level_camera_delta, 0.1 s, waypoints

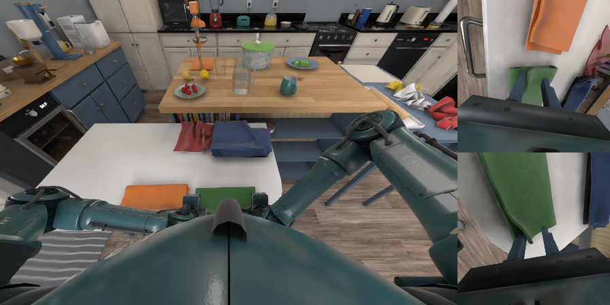R 96 564 234, -1 82 58, 0 -58 82, 32. L -116 563 228, 0 82 58, 0 -58 82, 32. Base. Head 0 49. Camera 1401, 0 75 66, 100 0 0

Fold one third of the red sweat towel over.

R500496477490500500500 L500496477490500500500 B500499500 E502497
